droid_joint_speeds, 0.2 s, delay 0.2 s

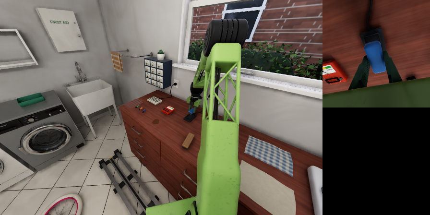R joints 19 35 108 0 37 35, 767 -241 74, 0 0 -100, -81 -59 0, 35. Torso joints 636. Base. Head -10 35. Camera 27 179 675, 81 -14 -57, -17 -98 0

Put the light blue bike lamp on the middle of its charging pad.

[-0.02, 0.10, 0.05, 0.00, -0.16, -0.03, 0.75, 0.001, 0.000, 0.000, 0.00, 0.00, 0.00]
